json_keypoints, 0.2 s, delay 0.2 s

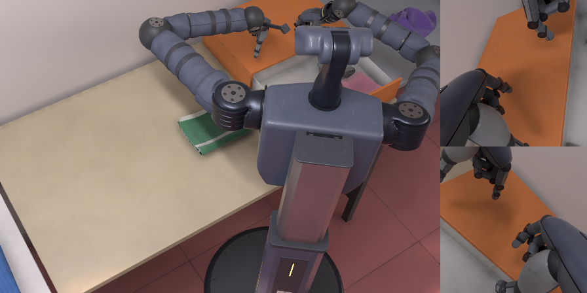R 579 16 205, 0 0 -100, 65 76 0, 35, tips 15 13 125, 15 81 126, 6 43 74, -10 40 67, -21 39 60. L 549 164 184, 0 -1 -100, -98 20 -1, 62, tips 15 6 125, 15 -99 126, 6 -44 74, -10 -40 66, -22 -39 59. Base. Camera -953 191 1615, 59 3 -80, 12 -99 4
{"right": {"points": [579.6, 16.8, 325.5, 561.6, -4.4, 205.6, 597.0, 37.1, 205.4], "thumb": [14.9, 12.7, 124.8], "index": [15.1, 81.1, 125.5], "middle": [6.3, 43.5, 74.0], "ring": [-9.9, 40.0, 66.5], "little": [-21.0, 38.8, 59.7]}, "left": {"points": [548.9, 164.5, 304.0, 509.1, 172.2, 183.8, 589.7, 155.5, 184.2], "thumb": [14.6, 5.9, 124.5], "index": [15.0, -99.3, 125.7], "middle": [6.3, -43.7, 74.3], "ring": [-9.8, -40.3, 66.0], "little": [-21.6, -39.0, 59.3]}, "base": [0.0, 0.0, 0.000]}

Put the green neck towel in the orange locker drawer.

{"right": {"points": [597.2, 94.7, 333.9, 580.9, 72.9, 213.8, 614.4, 116.4, 213.9], "thumb": [14.9, 12.5, 124.8], "index": [15.1, 81.3, 125.6], "middle": [6.3, 43.3, 74.6], "ring": [-9.8, 40.0, 66.3], "little": [-21.5, 38.8, 59.7]}, "left": {"points": [525.1, 250.6, 328.2, 483.9, 250.4, 208.1, 566.7, 250.4, 208.2], "thumb": [14.7, 6.1, 124.5], "index": [15.0, -99.5, 125.9], "middle": [6.3, -43.0, 73.9], "ring": [-10.3, -40.3, 66.1], "little": [-21.0, -39.0, 59.4]}}
